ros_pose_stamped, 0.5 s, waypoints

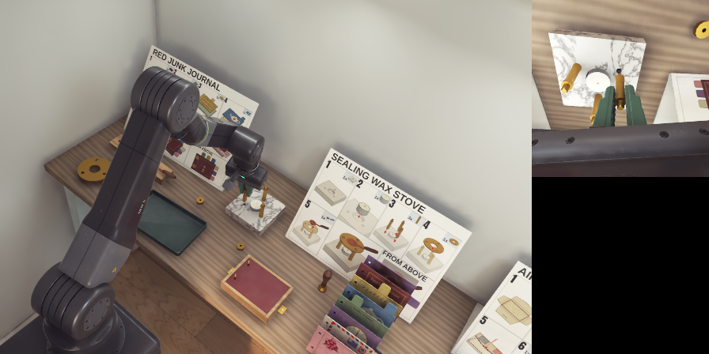R 647 27 90, 17 4 -98, -21 98 0, 12. Base. Camera -161 -518 1218, 58 35 -73, 62 -77 12
pose: {position: {x: 0.6472, y: 0.0269, z: 0.0903}, orientation: {x: -0.105, y: 0.991, z: 0.011, w: 0.088}}
gripper: {position: 0.0118}
base: {forward: 0.0000, left: 0.0000, turn_left: 0.000}

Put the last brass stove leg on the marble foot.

pose: {position: {x: 0.6473, y: 0.0264, z: 0.0765}, orientation: {x: -0.105, y: 0.991, z: 0.011, w: 0.087}}
gripper: {position: 0.0000}
base: {forward: 0.0001, left: 0.0001, turn_left: 0.000}
